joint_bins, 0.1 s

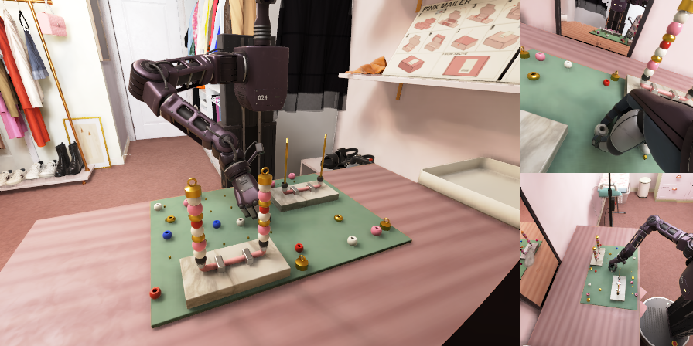R joints 85 59 -120 104 28 -28 108, 523 -201 21, 8 41 -91, 98 -18 0, 9, tips 13 23 105, 13 52 106, 5 37 62, -8 34 55, -18 33 50. Torso joints 660. Base. Camera 992 -435 370, -83 38 -41, 41 91 1

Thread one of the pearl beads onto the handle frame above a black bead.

129 128 128 128 129 128 128 0 128 128 128 128 128 128 128 128 128 128 128 128 128 128 128 128 128 128 128
